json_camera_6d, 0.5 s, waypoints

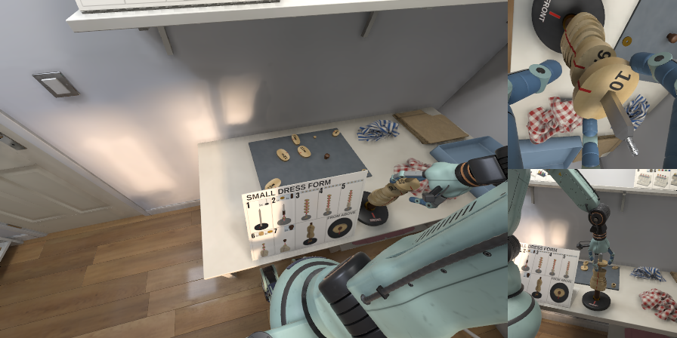R 506 56 549, -3 28 96, -8 -96 27, 77, tips 0 -41 146, 44 22 146, -44 22 147. Base. Camera 725, 0 -57 -82
{"arm": {"position": [0.506, 0.056, 0.549], "rotation": [-0.997, 0.066, -0.049, -0.076, -0.959, 0.273], "gripper": 0.077, "thumb": [0.000, -0.041, 0.146], "index": [0.044, 0.022, 0.146], "middle": [-0.044, 0.022, 0.147]}, "base": [0.000, 0.000, 0.000]}

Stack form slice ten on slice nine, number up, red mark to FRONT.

{"arm": {"position": [0.507, 0.076, 0.578], "rotation": [-0.997, 0.071, -0.041, -0.079, -0.966, 0.246], "gripper": 0.062, "thumb": [0.000, -0.043, 0.146], "index": [0.038, 0.022, 0.146], "middle": [-0.038, 0.022, 0.146]}, "base": [0.000, 0.000, 0.000]}
